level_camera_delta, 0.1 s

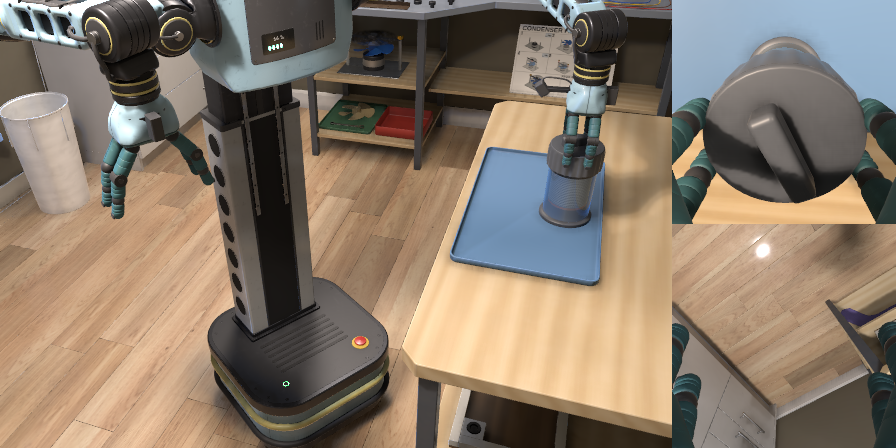R -264 461 768, 0 100 0, 81 0 58, 112, tips 19 -66 131, 19 66 131, -19 66 131, -19 -66 131. L 426 598 1084, 0 100 0, 28 0 96, 86, tips 19 51 131, 19 -50 131, -19 -50 132, -19 51 132. Base. Camera 752, -2 57 82, 100 4 0

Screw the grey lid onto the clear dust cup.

R500500500 L499508500500534500485t500471499i501545494m502545494r502455494 B500500500
